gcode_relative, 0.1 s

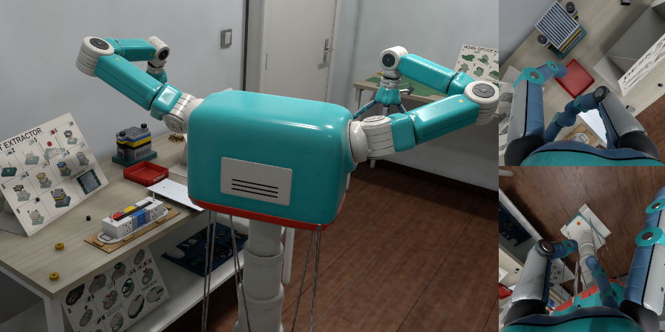R 353 -273 359, 0 0 -100, -100 0 0, 19, tips 0 -16 123, 93 0 111, 0 16 123, -96 0 108. L 392 567 331, 36 26 -90, 91 -29 28, 0, tips 0 -18 98, 33 0 123, 0 -19 87, -33 0 124. Base. Camera -1283 -352 912, 87 28 -41, 32 -95 4

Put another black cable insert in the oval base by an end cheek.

T1 G91 G1 X0.0 Y0.0 Z0.0 A0.0 B0.0 C0.0 S18.9
T2 G91 G1 X-7.7 Y10.4 Z-17.6 A-2.1 B-1.8 C4.2 S0.0
